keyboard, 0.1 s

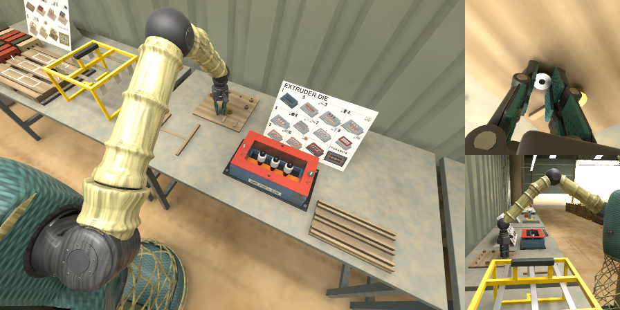R -25 829 878, 0 100 0, 99 0 14, 21. Base. Camera 863, 4 82 57, 100 -5 0

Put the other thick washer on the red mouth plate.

> d2 r15 s4 x21
